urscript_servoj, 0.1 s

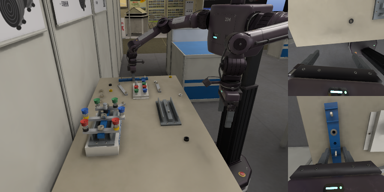R joints 77 59 -121 44 -53 24 102, 452 -609 16, 0 0 -100, 29 96 0, 43. L joints 124 69 -135 106 -74 8 92, 436 381 191, 0 0 -100, -52 -86 0, 110. Torso joints 813. Base. Camera 991 869 609, -36 -83 -44, -91 40 -2
servoj([1.3408, 1.0304, -2.1196, 0.7712, -0.9203, 0.4175, 1.7867]) # right
rq_move(155) # right
servoj([2.1564, 1.1978, -2.3549, 1.8425, -1.2918, 0.1322, 1.6088]) # left
rq_move(0) # left
set_torso([0.813])
set_base([0.000, 0.000, 0.0000])

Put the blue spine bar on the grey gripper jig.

servoj([1.3466, 1.0355, -2.1186, 0.7869, -0.9246, 0.3999, 1.7904]) # right
rq_move(243) # right
set_base([0.000, 0.000, -0.0003])
